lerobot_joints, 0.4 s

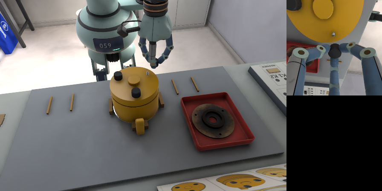R joints -19 20 105 -3 47 -138, 437 153 172, 1 1 -100, -93 36 0, 19, tips 0 -17 146, 17 9 145, -14 9 146. Torso joints 273. Base. Camera 881 52 518, -66 9 -74, 16 99 -2
{"j1.pos": -18.9, "j2.pos": 20.1, "j3.pos": 105.3, "j4.pos": -3.2, "j5.pos": 46.6, "j6.pos": -138.0, "grip.pos": 14, "thumb_x.pos": 0.0, "thumb_y.pos": -17.4, "thumb_z.pos": 146.1, "index_x.pos": 16.7, "index_y.pos": 9.1, "index_z.pos": 145.3, "middle_x.pos": -14.4, "middle_y.pos": 8.7, "middle_z.pos": 145.9, "t1.pos": 272.8, "forward.pos": 0.0, "left.pos": 0.0, "turn_left.pos": 0.0}

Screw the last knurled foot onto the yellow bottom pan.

{"j1.pos": -16.4, "j2.pos": 19.3, "j3.pos": 106.5, "j4.pos": -3.6, "j5.pos": 46.1, "j6.pos": -165.9, "grip.pos": 3, "thumb_x.pos": 0.0, "thumb_y.pos": -7.3, "thumb_z.pos": 141.9, "index_x.pos": 5.7, "index_y.pos": 2.7, "index_z.pos": 139.9, "middle_x.pos": -2.4, "middle_y.pos": 1.9, "middle_z.pos": 139.7, "t1.pos": 272.8, "forward.pos": -0.1, "left.pos": 0.1, "turn_left.pos": 0.0}
